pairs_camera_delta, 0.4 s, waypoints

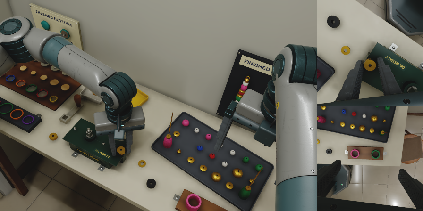R 192 118 617, -7 65 76, 83 46 -31, 128. L -114 133 880, -7 65 75, -97 14 -21, 33. Camera 822, 7 -65 -76

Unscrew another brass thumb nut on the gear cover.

R: position x=+0 y=+0 z=+0 rotation rx=+0.0 ry=+0.1 rz=-0.1 | L: position x=+0 y=+0 z=+0 rotation rx=-4.3 ry=+39.7 rz=+46.0
